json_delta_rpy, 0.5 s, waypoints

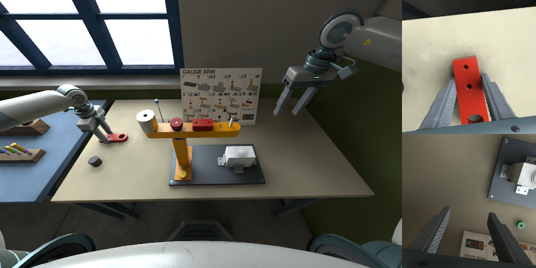R 531 -331 221, 0 0 -100, -9 100 0, 67. L 570 488 8, 0 0 -100, 100 7 0, 43. Base. Head 0 50. Camera 132 1 565, 64 0 -77, 0 -100 0

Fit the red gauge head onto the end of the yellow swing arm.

{"right": {"rotation": {"roll": 0.1, "pitch": 0.0, "yaw": 0.0}}, "left": {"position": {"x": -1.2, "y": -8.7, "z": 23.2}, "grip": 0.26}, "base": {"forward": -0.1, "left": 0.0, "turn_left": 0.0}, "head": {"pan": -0.1, "tilt": 0.0}}
